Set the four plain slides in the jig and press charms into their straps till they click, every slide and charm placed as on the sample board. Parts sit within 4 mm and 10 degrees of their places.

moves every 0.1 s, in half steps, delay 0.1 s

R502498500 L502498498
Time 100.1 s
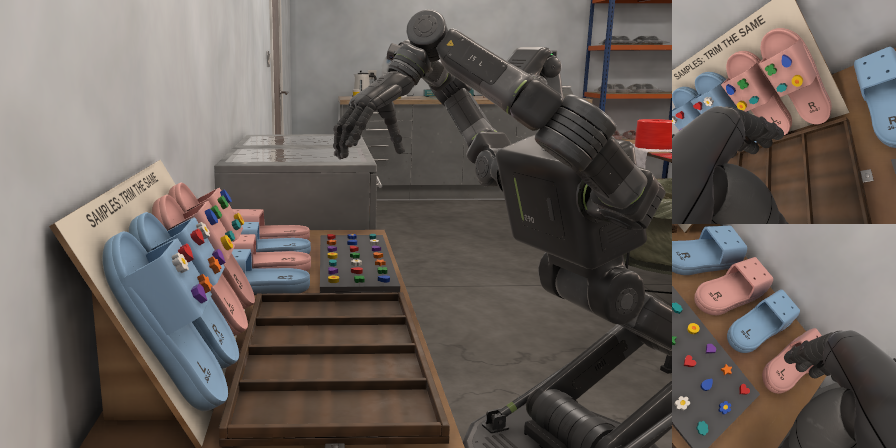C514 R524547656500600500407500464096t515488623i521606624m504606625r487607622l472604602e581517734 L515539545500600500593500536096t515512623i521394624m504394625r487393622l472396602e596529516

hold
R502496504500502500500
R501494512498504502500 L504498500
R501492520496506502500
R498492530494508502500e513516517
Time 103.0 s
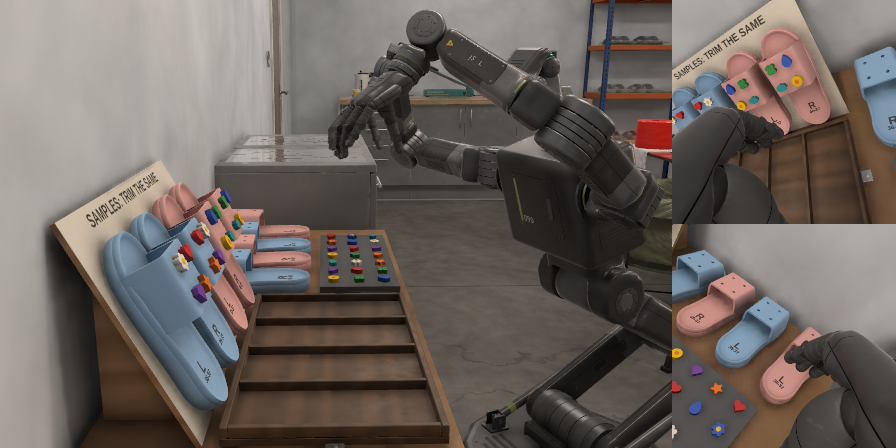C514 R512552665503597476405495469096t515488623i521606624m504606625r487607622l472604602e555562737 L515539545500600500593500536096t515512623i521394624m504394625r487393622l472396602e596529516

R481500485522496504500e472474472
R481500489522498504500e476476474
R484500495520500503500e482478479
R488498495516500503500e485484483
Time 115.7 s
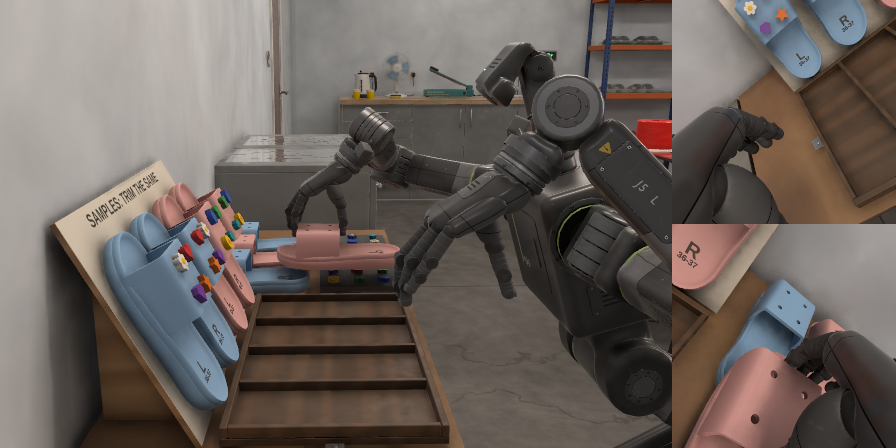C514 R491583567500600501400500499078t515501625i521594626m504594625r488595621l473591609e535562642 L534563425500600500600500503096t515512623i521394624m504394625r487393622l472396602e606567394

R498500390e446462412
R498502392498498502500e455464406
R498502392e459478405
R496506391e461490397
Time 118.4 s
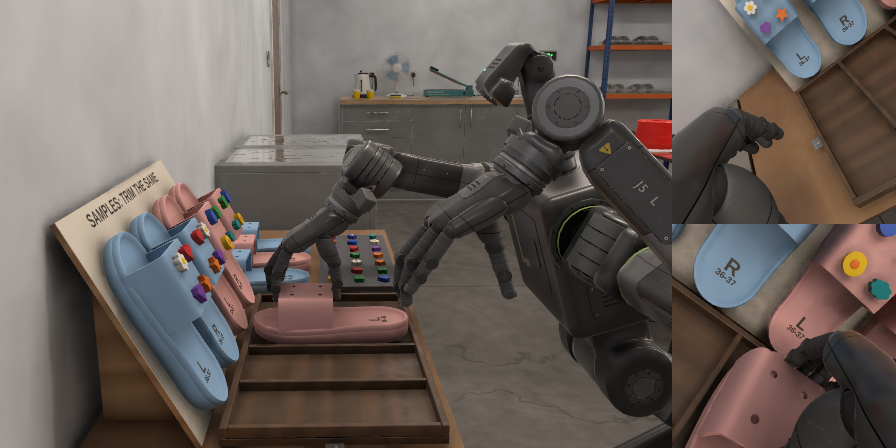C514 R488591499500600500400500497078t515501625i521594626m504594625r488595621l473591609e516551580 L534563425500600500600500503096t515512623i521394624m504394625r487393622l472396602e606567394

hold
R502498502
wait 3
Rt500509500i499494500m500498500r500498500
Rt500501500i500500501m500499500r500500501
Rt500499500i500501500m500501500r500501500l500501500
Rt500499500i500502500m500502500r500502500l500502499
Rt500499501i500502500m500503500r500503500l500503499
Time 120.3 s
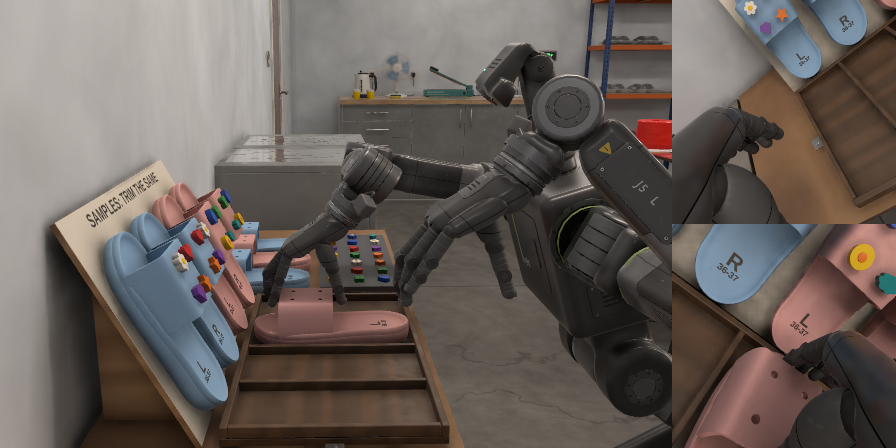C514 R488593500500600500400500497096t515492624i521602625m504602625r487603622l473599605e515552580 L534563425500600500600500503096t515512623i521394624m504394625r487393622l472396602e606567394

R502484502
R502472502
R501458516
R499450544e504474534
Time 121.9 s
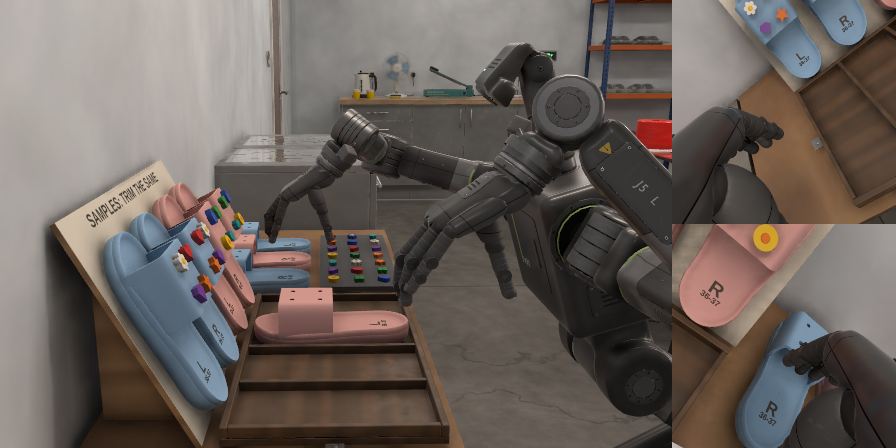C514 R482582560500600500400500496096t515492624i521602625m504602625r487603622l473600604e530554635 L534563425500600500600500502096t515512623i521394624m504394625r487393622l472396602e606567394

R476498611e558512562
R472496610e556516556
R472498610e551514546
R472500608e547514540
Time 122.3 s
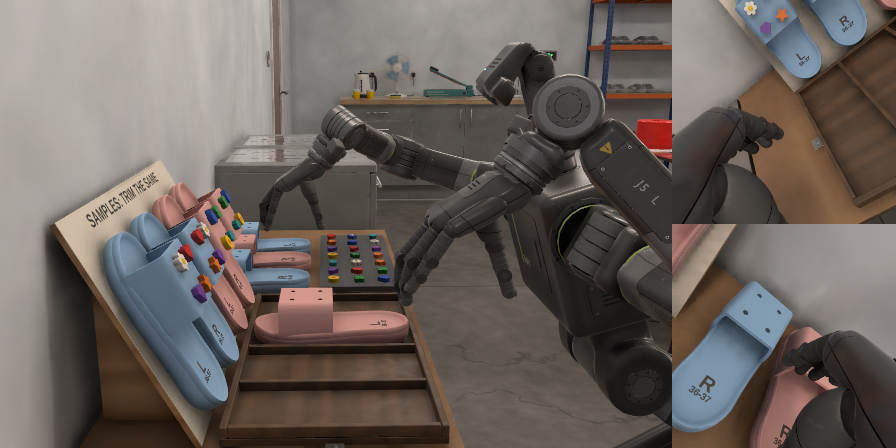C514 R477582583500600500400500495096t515492624i521602625m504602625r487603622l473600604e542558649 L534563425500600500600500503096t515512623i521394624m504394625r487393622l472396602e606567395

R470498606500498502500e544512533
R470498608e538510527
R470498608e531508520
R470496608
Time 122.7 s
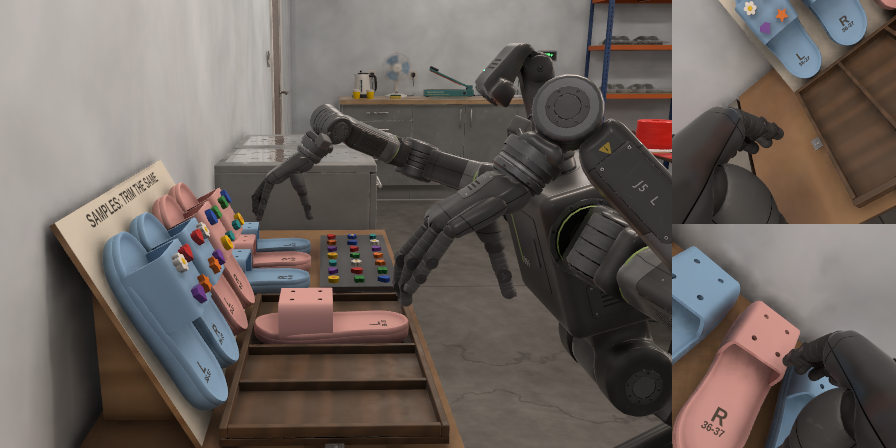C514 R470582606500600500400500494096t515492624i521602625m504602625r487603622l473600604e551560657 L534563426500600500600500503096t515512623i521394624m504394625r487393622l472396602e606567394

R470498606
R470500608
R470498608
R470496608
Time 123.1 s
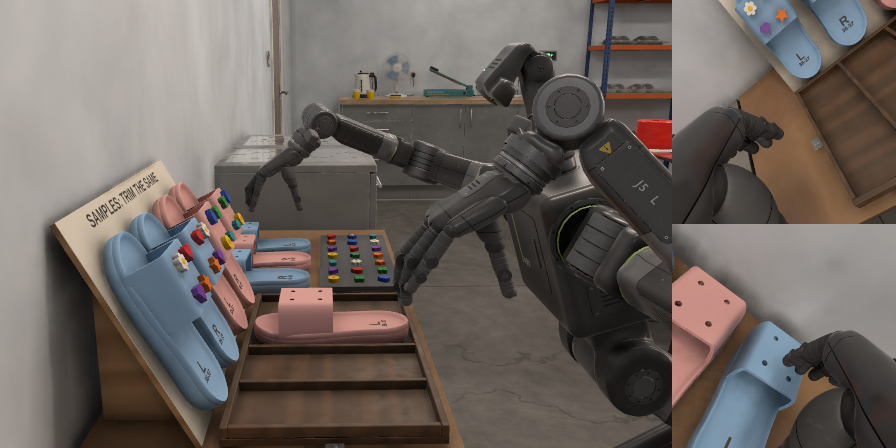C514 R463582629500600500400500494096t515492624i521602625m504602625r487603622l473600604e555562659 L534563426500600500600500503096t515512623i521394624m504394625r487393622l472396602e606567394

R470498606e488492493
R470498606502498500500
R472496602
R473498598
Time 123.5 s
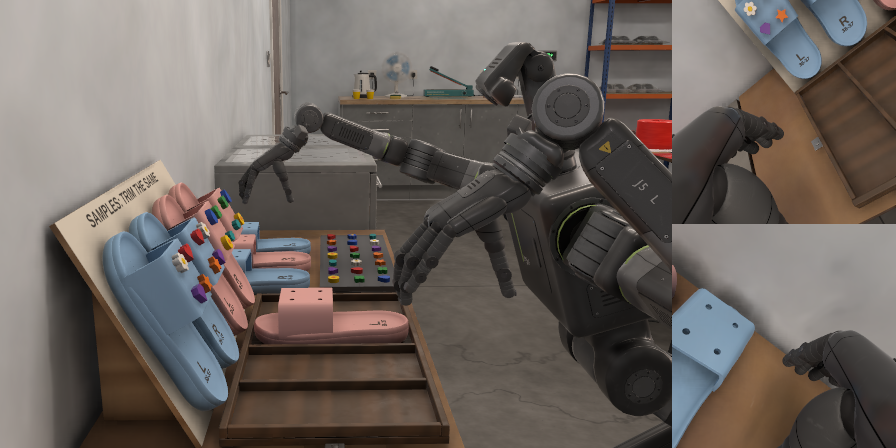C514 R456582652500600500400500494096t515492624i521602625m504602625r487603622l473600604e553561657 L534563426500600500600500503096t515512623i521394624m504394625r487393622l472396602e606567395

R478498583
R484496559
R492496533
R497496512
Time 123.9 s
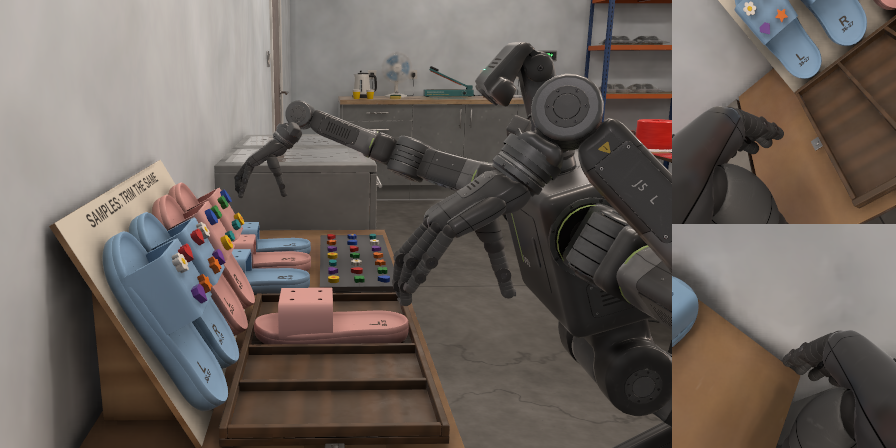C514 R451583669501600499400500493096t515492624i521602625m504602625r487603622l473600604e545558651 L533563426500600500600500503096t515512623i521394624m504394625r487393622l472396602e606567395

hold
hold
R502498500
B501503500
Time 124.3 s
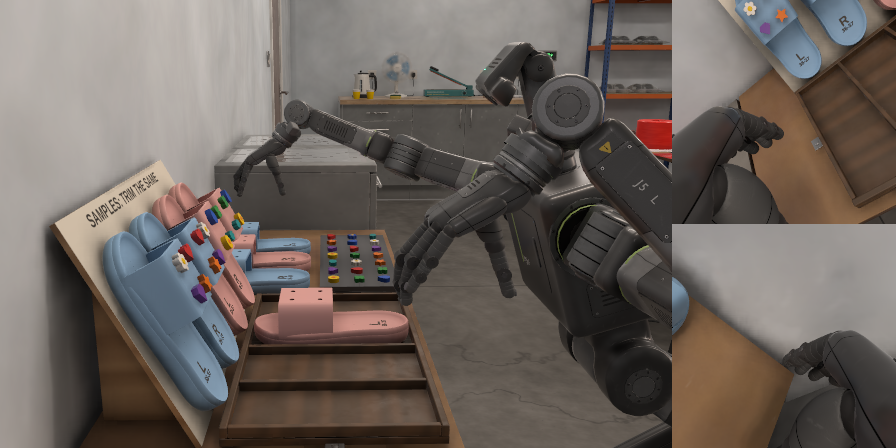C514 R450582671500600500400500494096t515492624i521602625m504602625r487603622l473600604e544558650 L534563426500600500600500503096t515512623i521394624m504394625r487393622l472396602e606567395

B503514500
B505528500
B508542499
B510552500
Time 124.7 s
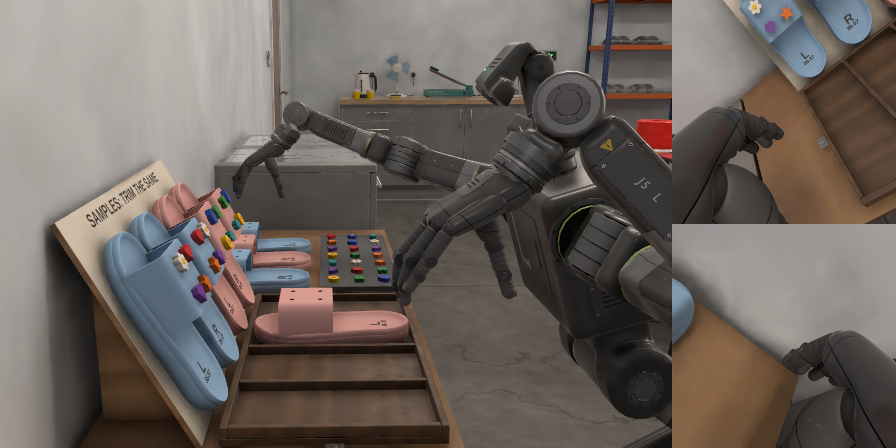C514 R450583667500600500400500494096t515492624i521602625m504602625r487603622l473600604e543558645 L533562421500600499600500502096t515512623i521394624m504394625r487393622l472396602e605567389

B511556500
B511557499
B510553499
B508544500
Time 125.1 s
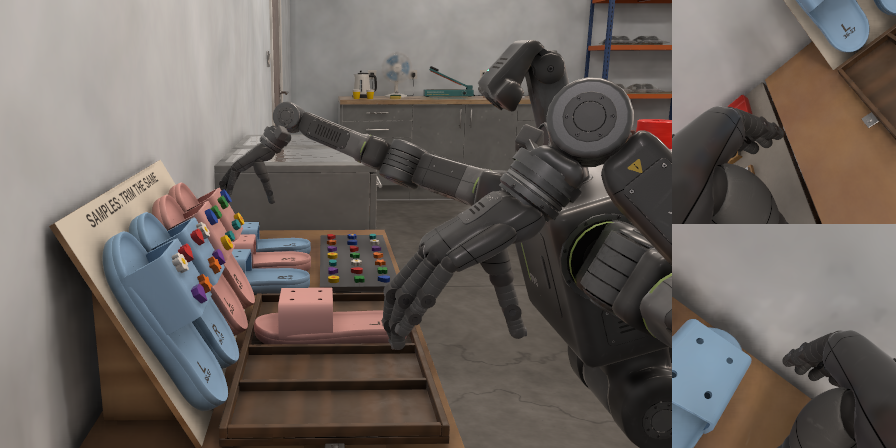C514 R445582641500600500400500494096t515492624i521602625m504602625r487603622l473600604e539558621 L528563396500600500600500502096t515512623i521394624m504394625r487393622l472396602e601567365

B506532500
B504519500
hold
hold
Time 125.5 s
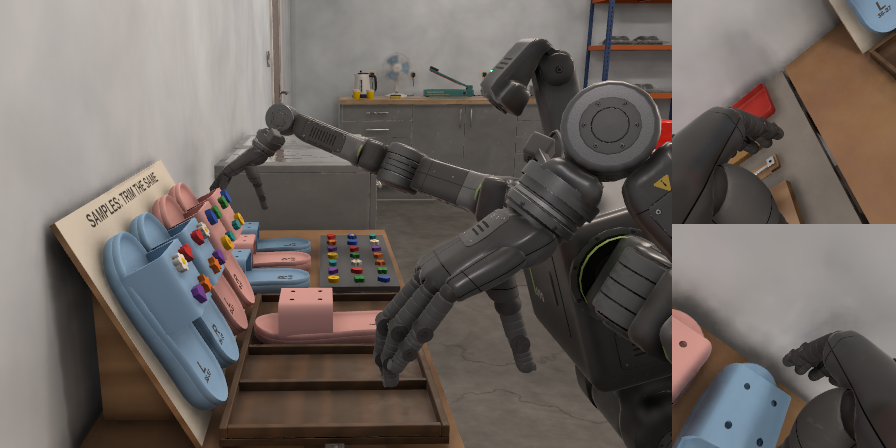C514 R443582626500600501400500494096t515492624i521602625m504602625r487603622l473600604e537558606 L526563380500600501600500502096t515512623i521394624m504394625r487393622l472396602e598567350

hold
hold
hold
hold
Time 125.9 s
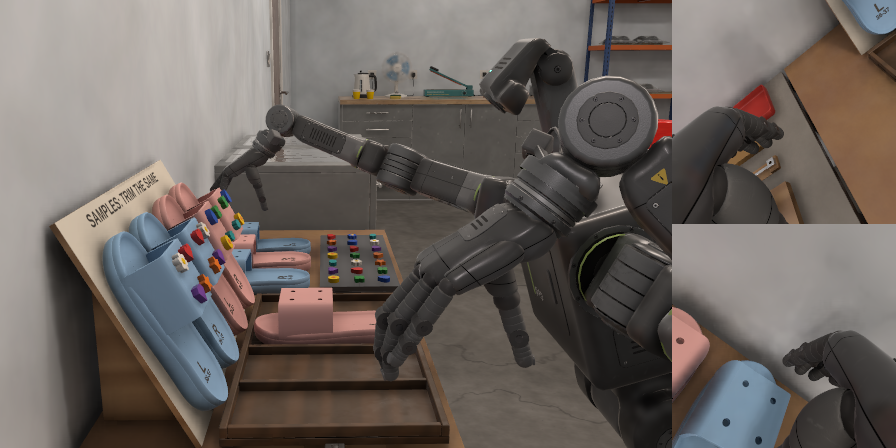C514 R443583627500600500400500494096t515492624i521602625m504602625r487603622l473600604e536558606 L526563382500600500600500502096t515512623i521394624m504394625r487393622l472396602e599567350

hold
hold
R502510498
R500524494
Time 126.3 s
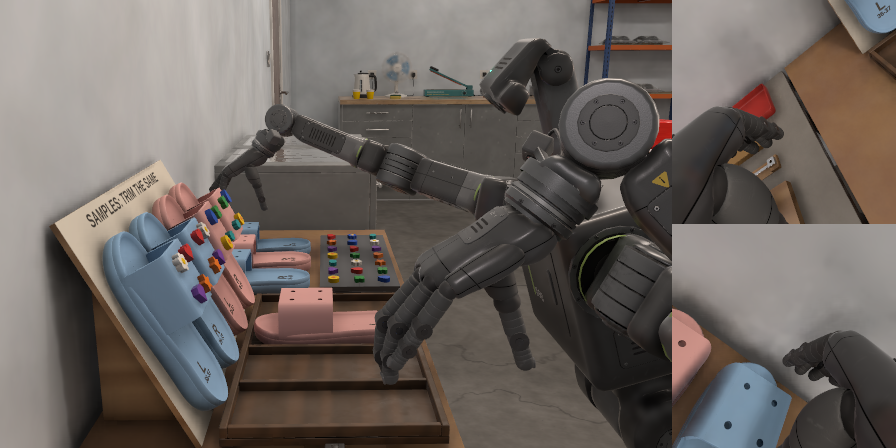C514 R443582627500600500400500494096t515492624i521602625m504602625r487603622l473600604e536558606 L526563381500600500600500502096t515512623i521394624m504394625r487393622l472396602e599567350

R500540494
R500546496
R502544496
R502532498
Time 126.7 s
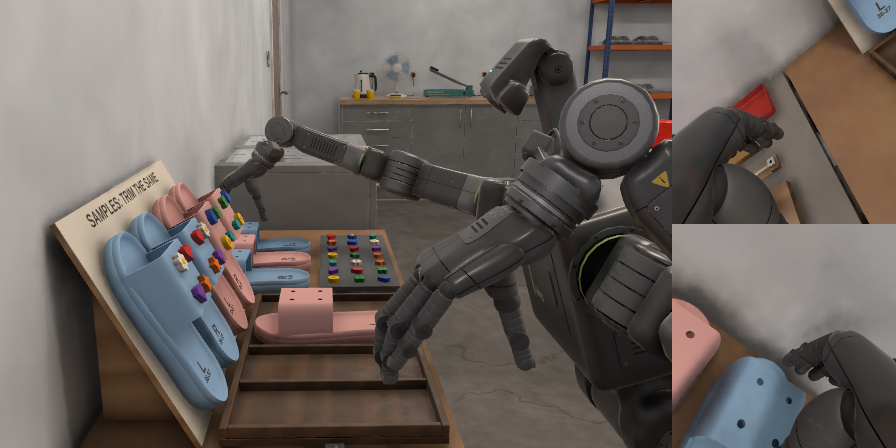C514 R443590626500600500400500494096t515492624i521602625m504602625r487603622l473600604e538562608 L526563381500600500600500502096t515512623i521394624m504394625r487393622l472396602e599567350

R502516498
hold
R502498500500498500500
hold
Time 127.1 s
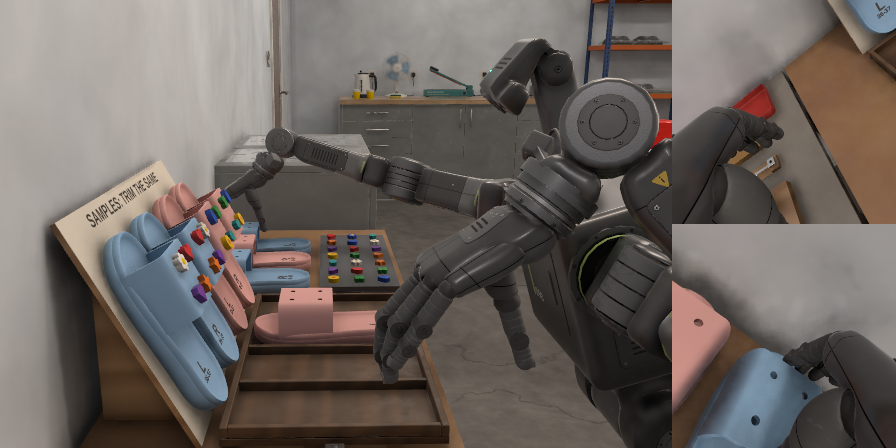C514 R443595625500600500400500494096t515492624i521602625m504602625r487603622l473600604e539565609 L526563381500600500600500502096t515512623i521394624m504394625r487393622l472396602e599567350

hold
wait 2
R502496498
R500496496
hold
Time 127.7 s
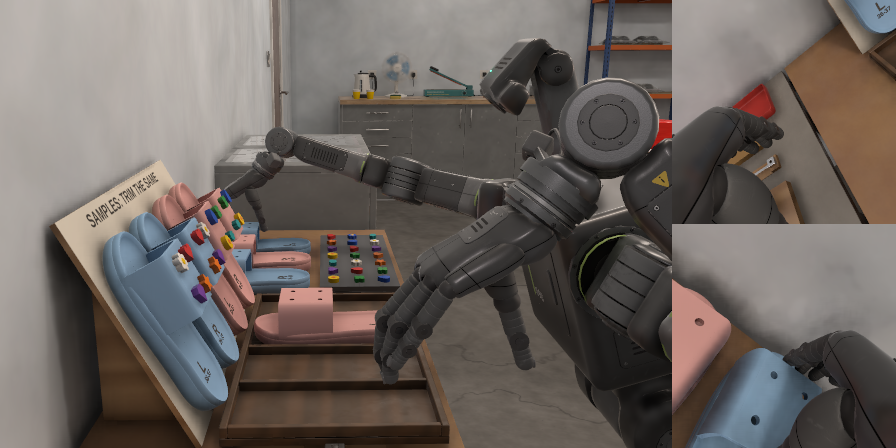C514 R443595625500600500400500493096t515492624i521602625m504602625r487603622l473600604e539564609 L526563381500600500600500502096t515512623i521394624m504394625r487393622l472396602e599567350

R502498498
hold
hold
Rt500506500i500497500m500495500r500494500l500495502
Rt500512500i500491500m500489500r500489500
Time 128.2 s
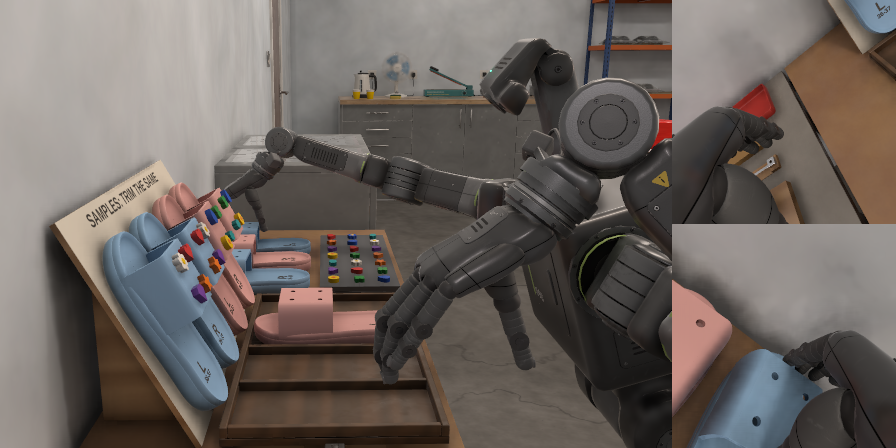C514 R443595625500600500400500493096t515492624i521602625m504602625r487603622l473600604e539565609 L526563381500600500600500502096t515512623i521394624m504394625r487393622l472396602e599567350

Ri500489500m500488500r500488500l500495502
Rt500502500i500499500m500499500r500496500l499500500
Rt500508502i500499501m500502500
Rt500517502i500496501m500501500r500498500
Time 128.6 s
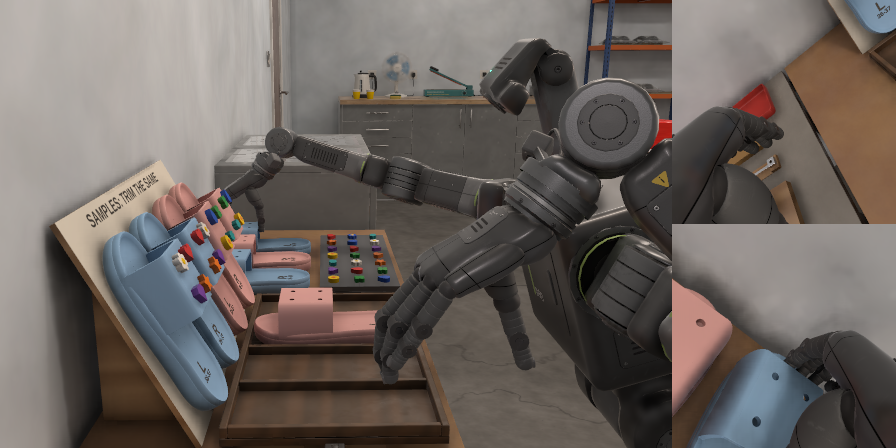C514 R443595625500600500400500493080t515499624i521594626m504593625r487594621l473591608e539565609 L526563381500600500600500502096t515512623i521394624m504394625r487393622l472396602e599567350

Rt500519501i500492501m500497500
Ri500490501m500496500
Rm500495500r500495501l500501500
Rt500516500
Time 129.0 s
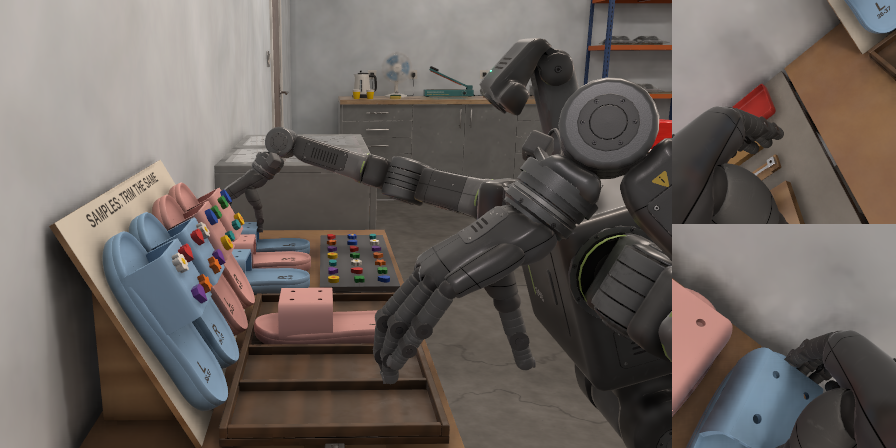C514 R443595625500600500400500493078t516502625i521595626m504595625r487595621l473592608e539565609 L526563381500600500600500502096t515512623i521394624m504394625r487393622l472396602e599567350

Rm500496500
R502488500r501496500
R502472500
R514452499
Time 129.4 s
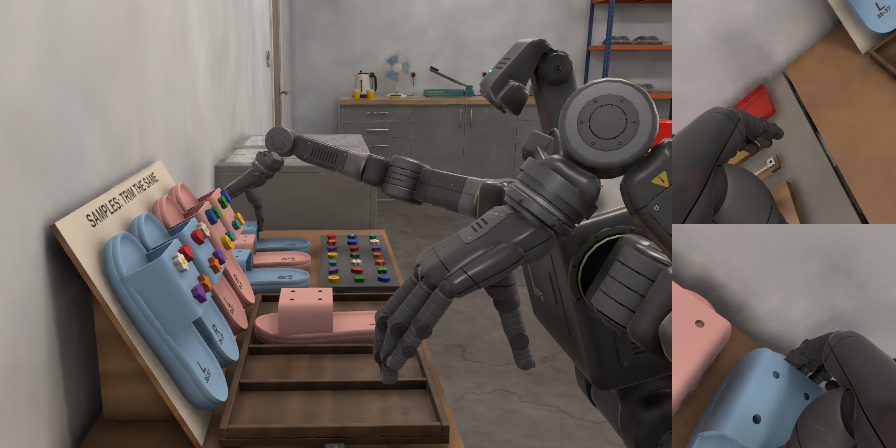C514 R443594625500600500400500493078t516502625i521595626m504594625r487595622l473593608e539564609 L526563381500600500600500502096t515512623i521394624m504394625r487393622l472396602e599567350

R536436499
R564428501
R586436502
R598444501498502500500e583494544
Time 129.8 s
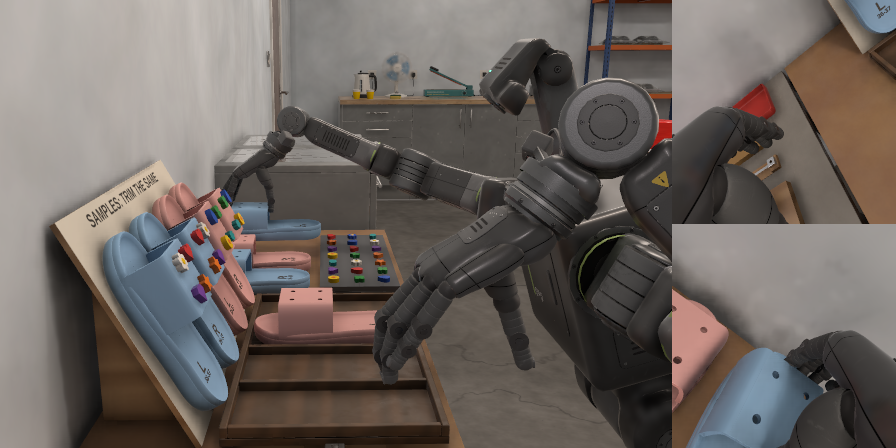C514 R452581625500600500400500493078t516502625i521595626m504594625r488595621l473593608e544561612 L526563381500600500600500502096t515512623i521394624m504394625r487393622l472396602e599567350

R600446499
R599446493
R598446481
R593450461
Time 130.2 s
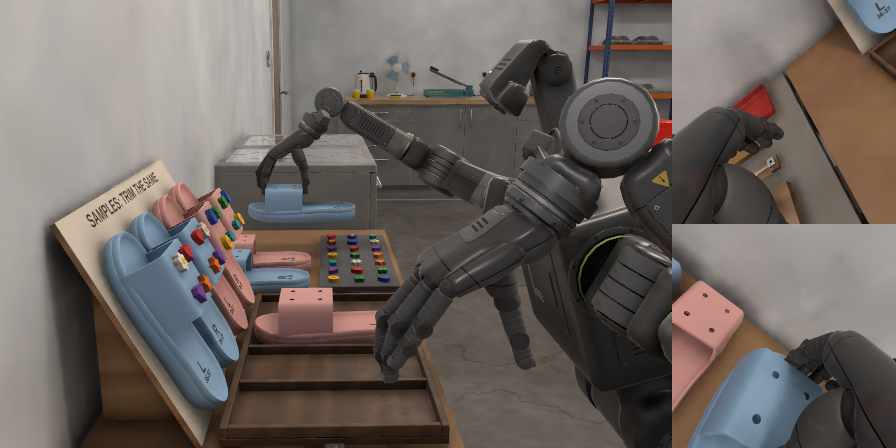C514 R472570625499600500400499494078t516502625i521595626m504594625r488595621l473593608e561561620 L526563381500600500600500502096t515512623i521394624m504394625r487393622l472396602e598567350

R581456440
R564464418
R545474401500500498500
R528484392
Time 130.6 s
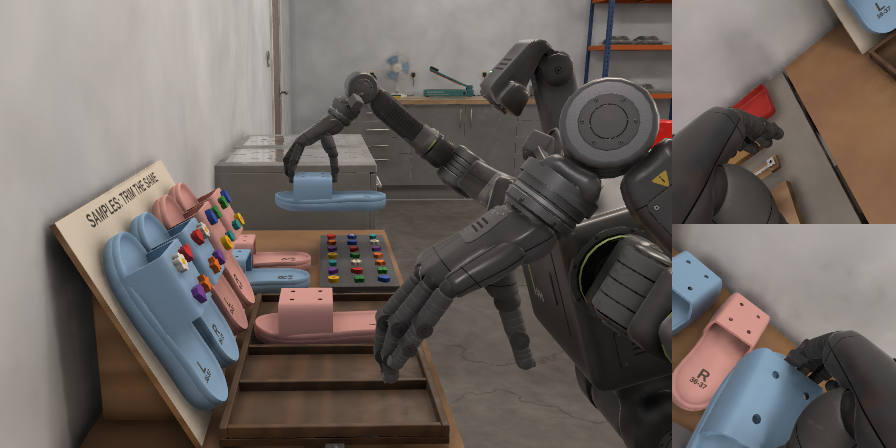C514 R488562611499600500400499494078t516502625i521595626m504594625r488595621l473593608e572562623 L526563381500600500600500502096t515512623i521394624m504394625r487393622l472396602e598567350

R514490387
R506496386e470486494
R504498386e463482491
R504496388498502500500e455482487
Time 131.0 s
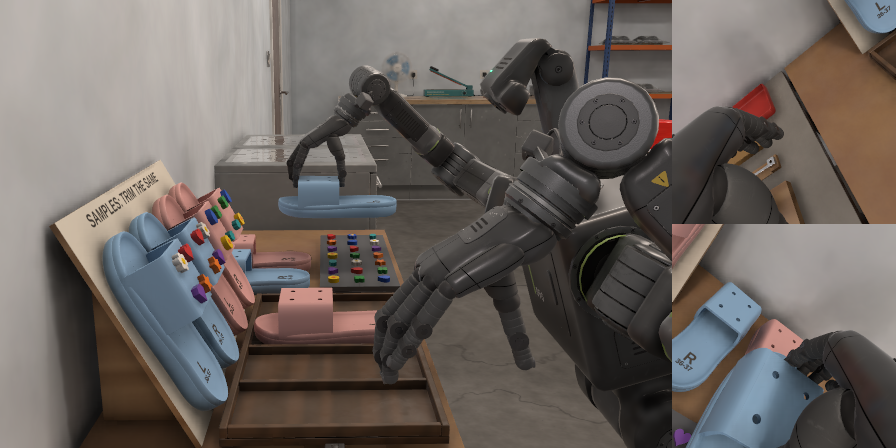C514 R491561588500600501400500494078t516502625i521595626m504594625r488595621l473593608e569561623 L526563381500600500600500502096t515512623i521394624m504394625r487393622l472396602e598567350

R504498386e445482482
R502496388
R502496390t498516500r500495501
R504496388
